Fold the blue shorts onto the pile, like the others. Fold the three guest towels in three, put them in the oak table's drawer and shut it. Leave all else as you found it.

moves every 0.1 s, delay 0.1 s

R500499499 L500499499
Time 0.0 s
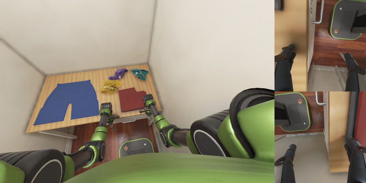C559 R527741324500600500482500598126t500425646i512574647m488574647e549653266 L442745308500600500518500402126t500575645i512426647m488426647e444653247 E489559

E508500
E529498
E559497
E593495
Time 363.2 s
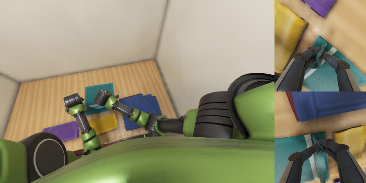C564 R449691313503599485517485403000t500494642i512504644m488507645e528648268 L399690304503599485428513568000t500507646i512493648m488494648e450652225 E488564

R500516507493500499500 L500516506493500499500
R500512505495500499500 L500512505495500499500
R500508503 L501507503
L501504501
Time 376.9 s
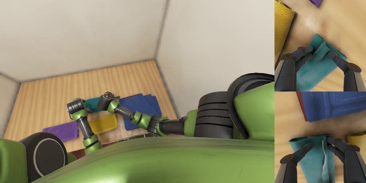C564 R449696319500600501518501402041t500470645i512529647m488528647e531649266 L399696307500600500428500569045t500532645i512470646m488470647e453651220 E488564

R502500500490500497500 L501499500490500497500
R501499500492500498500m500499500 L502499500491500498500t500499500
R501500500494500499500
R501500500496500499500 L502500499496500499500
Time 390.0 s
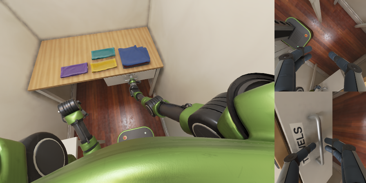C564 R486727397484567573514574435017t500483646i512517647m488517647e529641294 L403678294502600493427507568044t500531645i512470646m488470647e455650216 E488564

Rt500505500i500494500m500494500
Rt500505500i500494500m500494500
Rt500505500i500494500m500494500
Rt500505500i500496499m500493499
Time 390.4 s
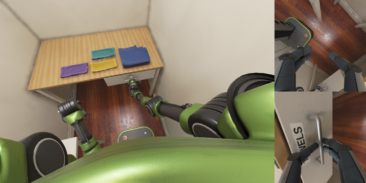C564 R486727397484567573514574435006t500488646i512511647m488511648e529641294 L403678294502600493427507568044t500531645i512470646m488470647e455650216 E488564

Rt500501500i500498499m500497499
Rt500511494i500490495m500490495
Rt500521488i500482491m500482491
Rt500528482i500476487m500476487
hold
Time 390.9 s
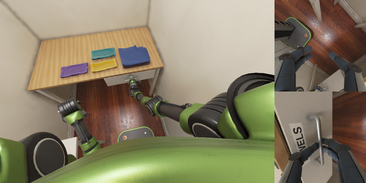C564 R486728397484567572514574434000t500491644i512509646m488509647e529641294 L403678294502600493427507568044t500531645i512470646m488470647e455650215 E488564

Rt500524485i500477488
Rt500521487
Rt500517490i500480489m500480489
hold
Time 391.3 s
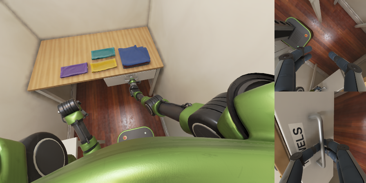C564 R486728396484567572514574434000t500498641i512505645m488505645e529640294 L403678294502600493427507568044t500531645i512470646m488470647e456650214 E488564

hold
hold
R501496495
R502497492
R503498488t500519487
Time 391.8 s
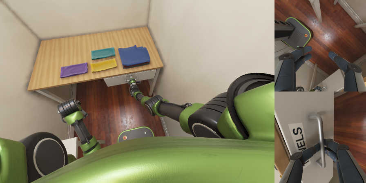C564 R486728396484567572514574434000t500497641i512505645m488505645e529640294 L403678294502600493427507568044t500531645i512470646m488470647e456650214 E488564

R504499482
R505499476
R507498470
R507498466
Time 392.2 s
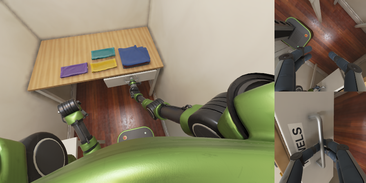C564 R487728391485567573514574435000t500497641i512504645m488504645e533644286 L403678294502600493427507568044t500531645i512470646m488470647e455650215 E488564

R508498463
R508498463
R508498463
R508498463
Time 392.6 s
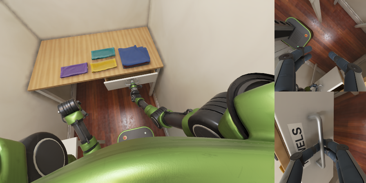C564 R489729383485567573514574435000t500498641i512504645m488503645e537648278 L403678294502600493427507568044t500531645i512470646m488470647e455650215 E488564

R508498463
R508498462
R508498462
R508498462
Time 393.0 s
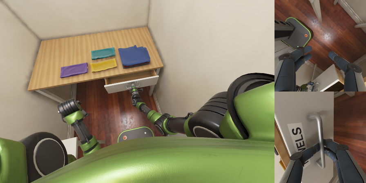C564 R491729373485567573514574435000t500498641i512504644m488503645e543651268 L403678294502600493427507568044t500531645i512470646m488470647e455650215 E488564

R508498462t500520487i500483490m500483490
R509498462
R509498462
R509498461
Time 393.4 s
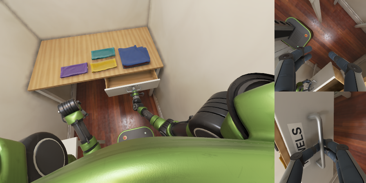C564 R493729362484567573514574435000t500498641i512503644m488503645e551652258 L403678294502600493427507568044t500531645i512470646m488470647e455650215 E488564

R509498462
R508498465
R507498470
R506498476
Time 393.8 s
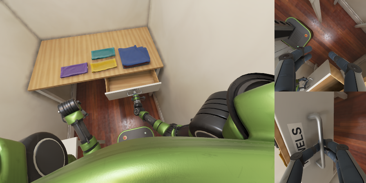C564 R495729352484567573514574435000t500498641i512503644m488503645e556652253 L403678294502600493427507568044t500531645i512470646m488470647e455650215 E488564

R504498482
hold
hold
hold
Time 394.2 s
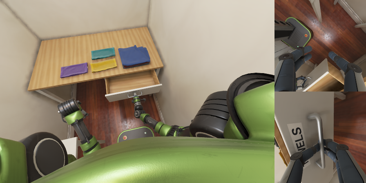C564 R496729349484567573514574435000t500498641i512503644m488503645e558652251 L403678294502600493427507568044t500531645i512470646m488470647e455650215 E488564

hold
R502498494
R502498492
R503498489
R504498486
R504498482
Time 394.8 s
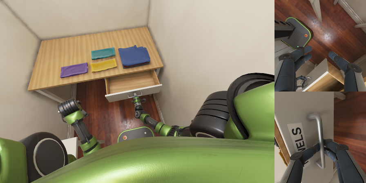C564 R496729348484567573514574435000t500498641i512503644m488503645e559652250 L403678294502600493427507568044t500531645i512470646m488470647e455650215 E488564

R505498478
R506498476
R506498475
R506498475
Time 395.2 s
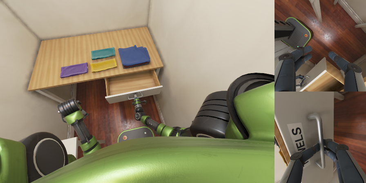C564 R497729343484567573514574435000t500498641i512503644m488503645e563651248 L403678294502600493427507568044t500531645i512470646m488470647e455650215 E488564

R506498475
R506498477
R505498480
R504498484
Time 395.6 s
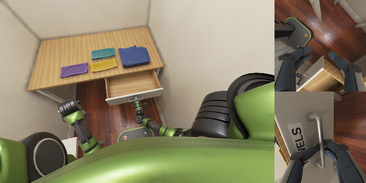C564 R499729337484567573514574435000t500498641i512503644m488503645e566651247 L403678294502600493427507568044t500531645i512470646m488470647e455650215 E488564

R503498487
hold
hold
hold
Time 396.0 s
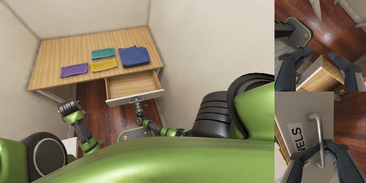C564 R499729335484567573514574435000t500498641i512503644m488503645e568651247 L403678294502600493427507568044t500531645i512470646m488470647e455650216 E488564

hold
R502498494
R502498492
R503498488
R504498485
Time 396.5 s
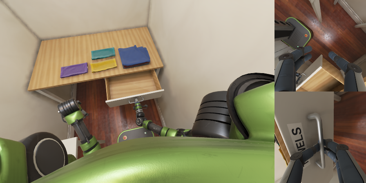C564 R499729334484567573514574435000t500498641i512503644m488503645e568651246 L403678294502600493427507568044t500531645i512470646m488470647e455650215 E488564

R505498482
R505498482
R504498484
R503498487
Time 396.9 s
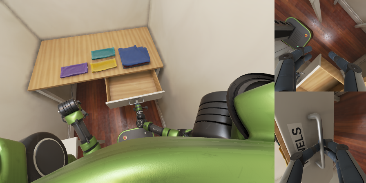C564 R500729330484567573514574435000t500498641i512503644m488503645e571650246 L403678294502600493427507568044t500531645i512470646m488470647e455650216 E488564

hold
R502498493
hold
hold
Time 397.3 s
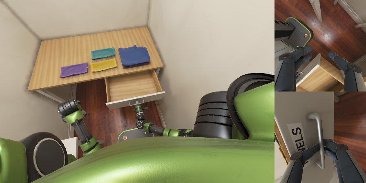C564 R501729328484567573514574435000t500498641i512503645m488503645e572650247 L403678294502600493427507568044t500531645i512470646m488470647e455650216 E488564

Ri500484492m500484491
hold
Rt500516491i500487494m500487494
R501498497t500505497i500496498m500496498
R500498498t500499500i500501500m500501500
Rt500498500i500502500m500502500
Rt500497499i500503499m500503499
Rt500496500i500504499m500503499
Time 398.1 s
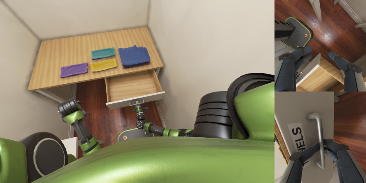C564 R500729329484567573514574435000t500495642i512506645m488506645e572650247 L403678295502600493427507568044t500531645i512470646m488470647e455650216 E488564

Rt500485502i500514500m500514500
Rt500483503i500516501m500517501
Rt500489503i500512502m500513502
Ri500505501m500505501
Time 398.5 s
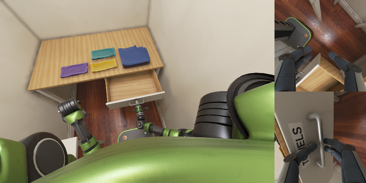C564 R500728329484567573514574435021t500481644i512519645m488519646e572650247 L403678295502600493427507568044t500531645i512470646m488470647e455650216 E488564

hold
Rt500498501i500499500
R501498498
R501496496t500497501
R502492491
R503488487
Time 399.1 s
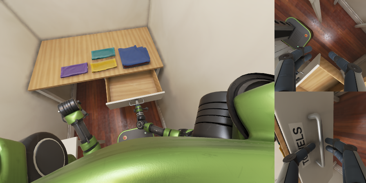C564 R501728328484567573514574435026t500478645i512521646m488522646e573650247 L403678295502600493427507568044t500531645i512470646m488470647e455650216 E488564

R505483480t500501500
R506479476t500501500
R505478476
R505481479
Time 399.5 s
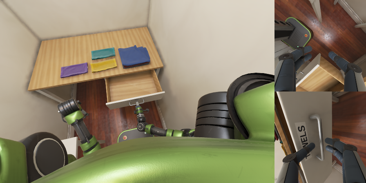C564 R502722322484567573514574435026t500478646i512521646m488522646e581648248 L403678295502600493427507568044t500531645i512470646m488470647e455650216 E488564

R504486485
R503490489
hold
hold
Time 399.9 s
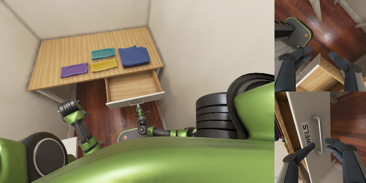C564 R503718317484567573514574435026t500478646i512521646m488522646e585646249 L403677295502600493427506568044t500531645i512470646m488470647e455650216 E488564

hold
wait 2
R500496500e500496500 L500496499e500496500
R500489500e500489500 L500489499e500489500
R500480499e500481500 L500480499e500481500
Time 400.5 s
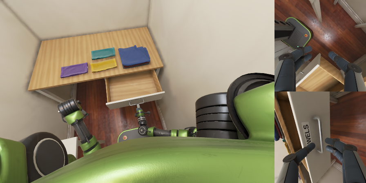C564 R503718317484567573514574435026t500478646i512521646m488522646e585646249 L403677295502600493427507568044t500531645i512470646m488470647e455650216 E488564

R500471499e502475500 L500472500e499475501
R500466499e503471500 L500466500e499473502
R500467500e502471500 L500467500e499472502
R500469500e501471500 L500469499e500472501
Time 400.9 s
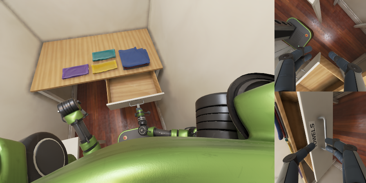C564 R503716317484567573514574435026t500478646i512521646m488522646e586645249 L403676295502600493427506568044t500531645i512470646m488470647e454649217 E488564

R500470500e501472500 L500470499e500472500
R500471499e500472500 L500471499e500472500
R500473499e500472500 L500472500e500472500
R500472499e500472500 L500472500e500472500
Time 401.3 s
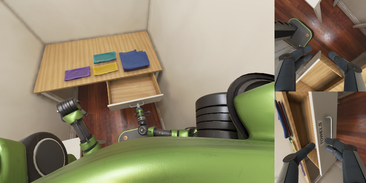C564 R503716317484567573514574435026t500478646i512521646m488522646e586645249 L403676295502600493427506568044t500531645i512470646m488470647e454649217 E488564

R500473499e500472500 L500472500e500472500
R500473500e499472500 L500473499e500472499
R500477500e497473500 L501477499e501471498
R500484500e497479501 L501484499e502477497
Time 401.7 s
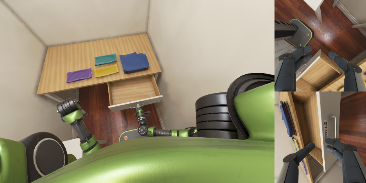C564 R503716317484567573514574435026t500478646i512521646m488522646e586645249 L403676295502600493427506568044t500531645i512470646m488470647e454649217 E488564

hold
L500497499
hold
hold
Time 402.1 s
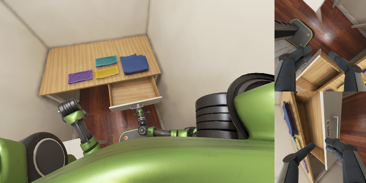C564 R503718317484567573514574435026t500478646i512521646m488522646e585646249 L403678295502600493427507568044t500531645i512470646m488470647e455650216 E488564

R499498501499501501500t500495500i500506500m500505500 L500500501500499500500m500501500
R498498502498503501500t500493500i500507500m500506500 L501501503500498500500t500494499i500504499m500505499
R496497505496505503500 L502504507500496499500t500498500i500502500m500502500
R493496509494508504500m500503500 L503507511500494499500t500493498i500506499m500505499
R490495514492512506500 L504511516500492498500t500501501i500500501m500499501
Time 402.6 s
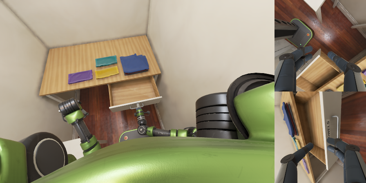C564 R502717318486569571511573432038t500472646i512527646m488527646e583647249 L403678296503600493425507566038t500528645i512472646m488473646e453650217 E488564

R487494517489515507500 L505513521500490498500t500502501
R485493519488518508500 L505515524500488498500t500503501
R485492520487519508500 L506516525500487498500
R484492521487519508500 L506516525500487498500
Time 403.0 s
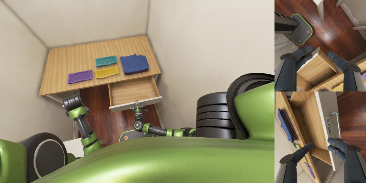C564 R499716323491575565494565424039t500471646i512528646m488528646e575649249 L405683303506600493418509557039t500529646i512472647m488472647e450651222 E488564

R485493521486519508500 L506516524500487497500
R485494521486518509500 L506516524500487497500
R485494520486518509500 L506516524500487497500
R485495520487519509500 L507516524500487498500
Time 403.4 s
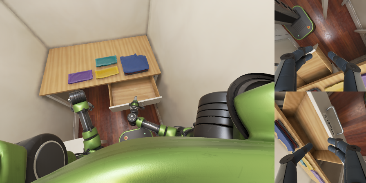C564 R494714330496584554472551419039t500471646i512528646m488528646e565651251 L407688310510599494411512545040t500529646i512472647m488472647e447652229 E488564

R485496521487519508500 L507516524500487498500
R486497521487519508500 L507516525500487498500
R486497521486519508500 L506516524500487498500
R486497520486519508500 L506516524501487497500
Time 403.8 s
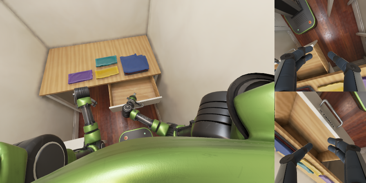C564 R490713335498590544454538420039t500471646i512528646m488528646e556652254 L409693317513599495407514534040t500529646i512472647m488472647e445652234 E488564

R486497521486519509500 L507516524501487497500
R486498521487518509500 L507516524500487497500
R486498521487518509500 L507515525500487498500
R486499521487518508500 L507515524500487498500
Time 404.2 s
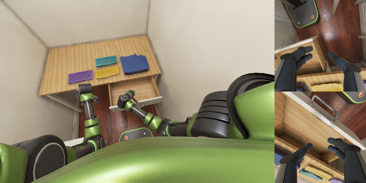C564 R485713342496595530435521427039t500471646i512528646m488528646e545652262 L411698325516599497403516520040t500529646i512472647m488472647e443652241 E488564

R486499521487519508500 L507516524500487498500
R487499521486519508500 L506516524500487498500
R487499521486519509500 L506516524500487498500
R487499521486519509500 L506515524500487498500
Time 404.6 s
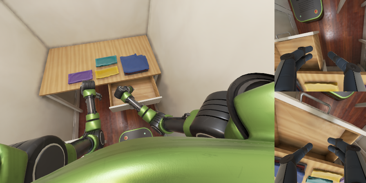C564 R480713349492598516419502442039t500471646i512528646m488528646e534648274 L413704334519598500402519504040t500529646i512472647m488472647e441651251 E488564

R487499521487519509500 L507515524500487497500
R487499521487519508500 L507515524500487497500
R487500520487518508500 L507516524500488497500
R488499518488516507500 L506514521500489498500
